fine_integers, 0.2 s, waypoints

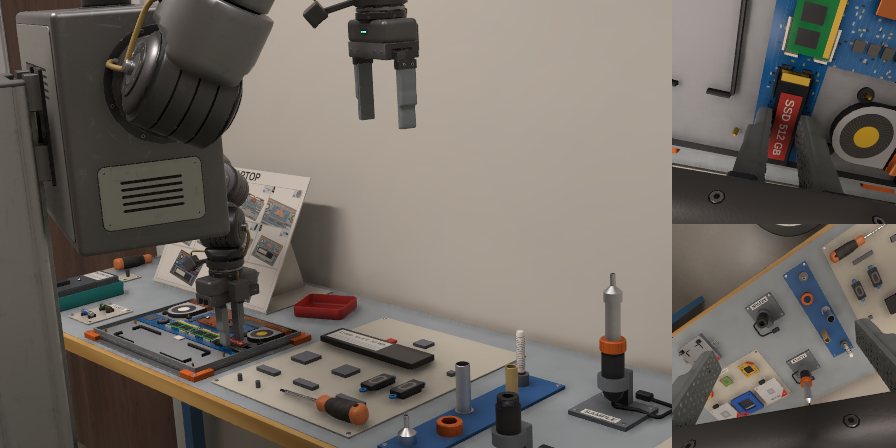R 369 -114 1291, 0 0 -100, 0 100 0, 110. L 296 452 835, -1 -1 -100, 94 34 -1, 21. Base. Camera -189 -1300 1457, 37 90 -23, 92 -39 -6
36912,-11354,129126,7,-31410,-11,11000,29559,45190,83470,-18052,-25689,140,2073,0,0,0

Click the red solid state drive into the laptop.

36908,-11369,129126,5,-31410,-15,11000,29507,45196,83149,-18047,-25696,143,0,2,1,1
